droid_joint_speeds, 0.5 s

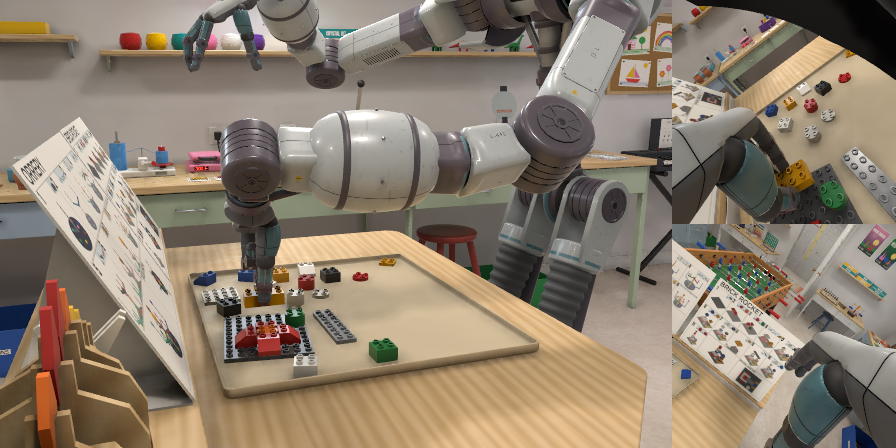R joints 66 57 -34 120 55 -94 43, 650 -300 427, 0 0 -100, 100 0 0, 119, tips 21 -14 152, 30 130 154, 6 130 155. L joints 58 25 -36 61 78 -91 -86, 752 200 65, 0 0 -100, 21 98 0, 13, tips 24 -34 153, 25 -80 155, 9 -56 78. Torso joints 544. Camera 1064 1140 390, -42 -88 -22, -90 43 -1

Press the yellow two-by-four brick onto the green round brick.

[0.00, 0.00, 0.00, 0.00, 0.00, 0.00, 0.00, 0.00, 0.000, 0.000, 0.000, 0.000, 0.000, 0.000, 0.000, 0.000, 0.000, 0.00, -0.03, -0.01, -0.09, -0.01, 0.02, -0.09, 1.00, 0.000, 0.000, 0.000, 0.000, 0.000, 0.000, 0.000, 0.000, 0.000, 0.000]
